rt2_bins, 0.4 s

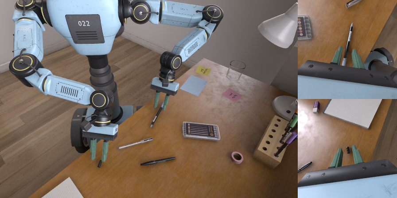R 566 69 41, 61 -13 -79, -21 -98 0, 30. L 330 313 41, 38 -21 -90, -47 -88 0, 30. Camera 902 220 653, -71 5 -70, 6 100 1

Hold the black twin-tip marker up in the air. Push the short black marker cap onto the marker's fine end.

0 132 127 109 128 128 129 186 130 127 109 128 128 128 186
